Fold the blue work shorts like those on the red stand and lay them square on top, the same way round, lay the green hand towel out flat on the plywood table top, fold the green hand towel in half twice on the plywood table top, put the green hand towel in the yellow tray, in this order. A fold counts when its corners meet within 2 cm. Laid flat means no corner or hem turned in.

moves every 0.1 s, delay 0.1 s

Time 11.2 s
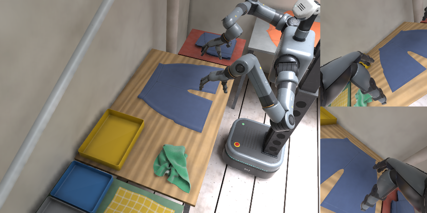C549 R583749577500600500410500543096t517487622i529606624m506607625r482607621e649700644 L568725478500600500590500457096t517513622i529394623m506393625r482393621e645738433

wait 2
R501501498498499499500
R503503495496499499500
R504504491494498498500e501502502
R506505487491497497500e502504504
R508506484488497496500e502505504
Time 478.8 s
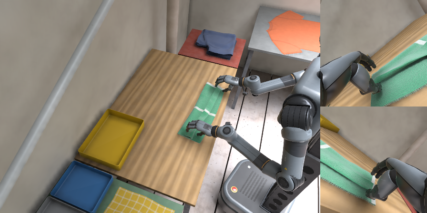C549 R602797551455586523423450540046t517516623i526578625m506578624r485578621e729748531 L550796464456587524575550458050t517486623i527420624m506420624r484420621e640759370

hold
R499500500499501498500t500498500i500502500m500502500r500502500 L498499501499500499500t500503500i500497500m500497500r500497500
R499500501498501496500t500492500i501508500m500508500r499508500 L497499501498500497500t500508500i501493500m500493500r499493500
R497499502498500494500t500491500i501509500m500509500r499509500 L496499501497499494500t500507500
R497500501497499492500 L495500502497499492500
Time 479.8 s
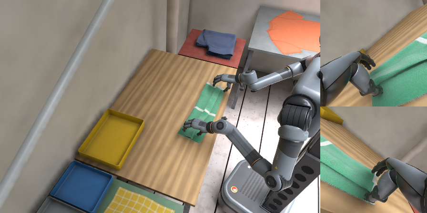C549 R601797551473595514416469544064t517507623i527587625m506587624r484587621e722740543 L547797465473595515584531455064t517493623i527413624m506413624r484413621e626758369

R497501501495500489500 L496501502495498490500
R498501500495500490500e484485514 L496501502495499490500
R498501500495500490500 L497502502495499490500
R498501501495500490500 L497502502495499490500
R498503501495500490500 L497503502495499489500
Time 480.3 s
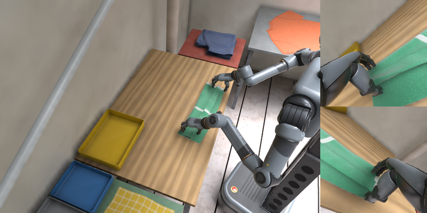C549 R600798552491600505412490546064t517506623i527587625m506587624r484587621e713733551 L546798466491599505589510455064t517493623i527413624m506413624r484413621e616759373

R498504501495500490500 L498504501495499490500
R498504500496500491500 L499505501496499492500
R499503500497500494500 L499504501497500494500
R500503500498500496500 L500503500498500496500
L500502499499500497500
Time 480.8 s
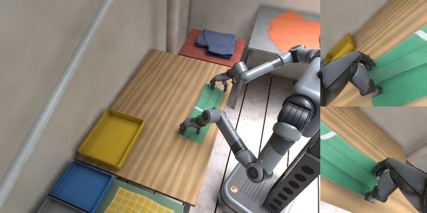C549 R600800552507600496412508547064t517506623i527587625m506587624r484587621e706730554 L546801466507600497589492456064t517493623i527413624m506413624r484413621e609759379

R500501500499500499500 L500500500
hold
hold
L501501500
R501501500
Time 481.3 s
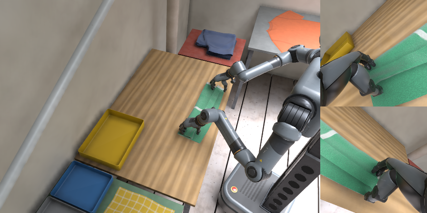C549 R600800552510599495412511546064t517506623i527587625m506587624r484587621e705729554 L546801466510599496589490456064t517493623i527413624m506413624r484413621e608759380

R501502500501499500500 L502501499
R502502500 L503501498
R502501499 L503501498499500500500
R503500498 L503500498
R503499498 L503499498i500501501
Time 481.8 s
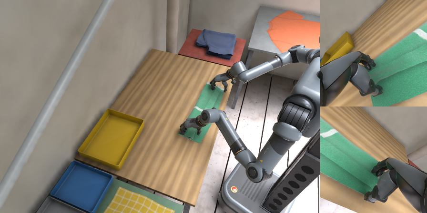C549 R600801552510599496412510546064t517506623i527587625m506587624r484587621e705730554 L547801465509599495589490456064t517493623i527412624m506412624r484413621e609759379

R504499499 L503499498500500500500
R503498499 L503498499
R503498499 L503498499
R503498499 L503497499
R503497499 L503497499
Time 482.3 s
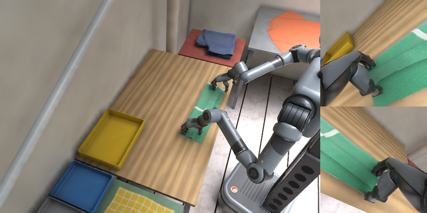C549 R602800551510599496412510546064t517506623i527587625m506587624r484587621e707729554 L548800465509599495589490456064t517494623i527413625m506412624r484413621e610759378

R502497498 L502497499i500500499
R502497498 L502497498
R502497498 L502497498
R503498499 L503498499
R503498499 L503498499
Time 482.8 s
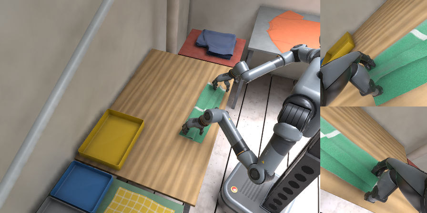C549 R603799550510599496412510546064t517506623i527587625m506587624r484587621e708729554 L550799464509599495589490456064t517494623i527413624m506412624r484413621e611759377

R502498499 L502498499
R501498499 L501498499
R501499500 L501499499
R501499500
hold
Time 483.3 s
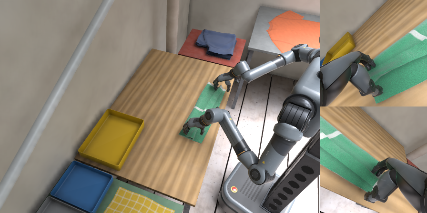C549 R604798550510599496412510546064t517506623i527587625m506587624r484587621e709728554 L551798463509599495589490456064t517494623i527413624m506412624r484413621e612759376

hold
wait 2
R501499499 L500499501
R502498499 L499499502
R503498499499500501500 L499499502
R503498499 L499499502
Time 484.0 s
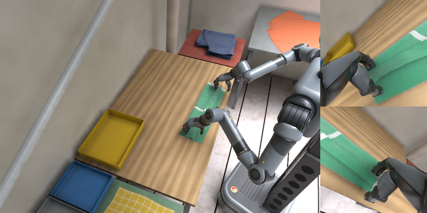C549 R605797549509599496412510546064t517506623i527587625m506587624r484587621e710728554 L551798464509599495589490456064t517494623i527413624m506412624r484413621e611759377

R503498499 L499499502
R503498498 L498500502
R504498498 L497500502
R504498498501500501500 L497500502
R504499498 L498500502
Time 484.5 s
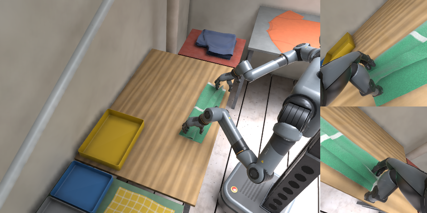C549 R607796548509600495412510546064t517506623i527587625m506587624r484587621e712727554 L549798465509599495589489456064t517494623i527413624m506412624r484413621e610759378

R504500498500500501500 L498501502
R504500498500500501500 L498502502
R504501498 L499502502
R504501499501500501500 L499502502
R504502498
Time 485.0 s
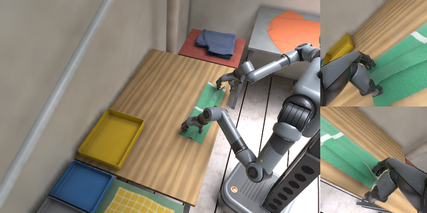C549 R609796547507600496411508546064t517506623i527587625m506587624r484587621e714727554 L549798466509599495589489456064t517494623i527413624m506412624r484413621e610759379

R504502498 L499501501
R503502498500500501500 L500502501
R503502499 L500502501
R503503499 L500502501
R503503499501500501500
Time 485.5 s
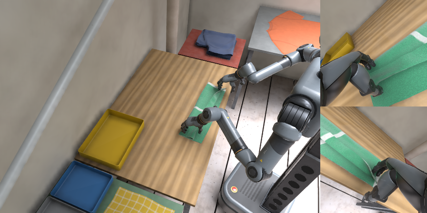C549 R611798547505600497411506546064t517506623i527587625m506587624r484587621e717727553 L548799467509599495589490456064t517494623i527413624m506412624r484413621e609760380

R502502499 L500501501
R501501499
hold
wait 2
R499500497 L500498500
R499500494500499500500 L500495500501499501500
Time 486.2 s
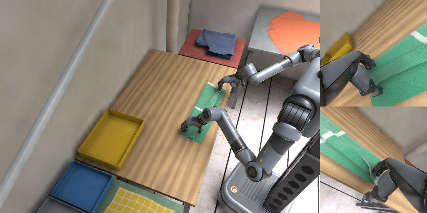C549 R611798546504600498411505546064t517506623i527587625m506587624r484587621e718728552 L548800467509599495589490456064t517494623i527413624m506412624r484413621e609760380

R498500491500498500500 L499492499
R497500489500497500500 L498491498501500501500
R496500487500497500500e494501501 L497489496501500502500
R495500485500497500500 L497489495501500502500
R494499485 L496489493501501502500e498496491
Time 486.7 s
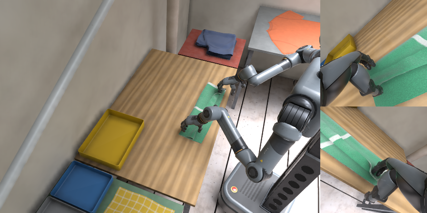C549 R610799541505600498410505542064t517506623i527587625m506587624r484587621e716729552 L547796466507600497590492456064t517494623i527413624m506412624r484413621e609759379

R494500485500498500500 L495490491501501502500e498495490
R495500486500498500500 L494491489501500502500e500495490
R495500487500498500500 L493492489501500502500
R495500488 L493492488501501502500
R495500488500499500500 L494493488501501502500
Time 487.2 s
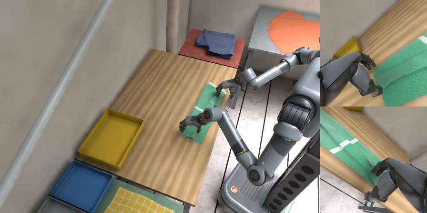C549 R607799534505600498408505539064t517506623i527587625m506587624r484587621e712732551 L544790461503600499589497455064t517494623i527413624m506412624r484413621e609757374

R495500488500498500500 L494494487
R495500488 L493494487501500502500
R494500488500499500500 L493494487
R494500488500498500500 L494494486501500502500
R495500488 L494495486501500502500
